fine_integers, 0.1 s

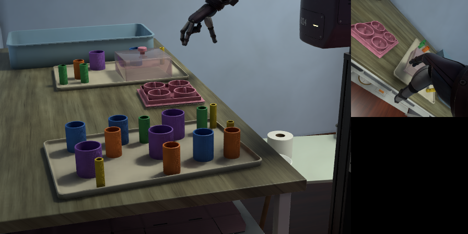R 269 -441 121, 0 0 -100, 100 0 0, 81, tips 13 -11 103, 20 89 104, 5 90 105, -8 33 56, -18 32 50. Base. Camera 745 1162 475, -22 -91 -34, -97 24 -2
26885,-44084,12067,-22197,-22220,-43,8060,1265,-1061,10321,1988,8889,10432,524,8961,10529,-848,3329,5559,-1773,3245,5005,0,0,0

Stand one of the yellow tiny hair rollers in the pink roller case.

27775,-44737,12158,-22485,-21928,-64,7406,1265,-161,10421,1988,7689,10532,524,8061,10529,-856,3411,5522,-1777,3224,5055,1,-2,-2
